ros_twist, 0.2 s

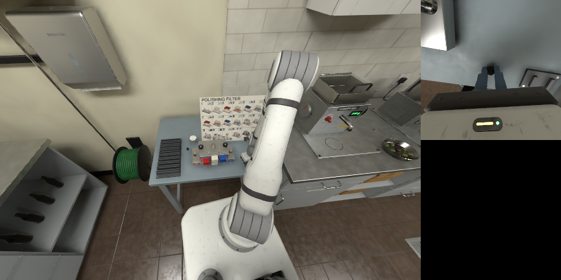R 363 -191 866, 0 0 -100, 13 -99 0, 14. Base. Camera -2 132 1620, 62 -15 -77, -23 -97 0

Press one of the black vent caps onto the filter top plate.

twist: {linear: {x: 0.009, y: 0.013, z: 0.124}, angular: {x: 0.00, y: 0.00, z: 0.04}}
gripper: {position: 0.000}
cmd_vel: {linear: {x: 0.000, y: 0.000}, angular: {z: 0.00}}
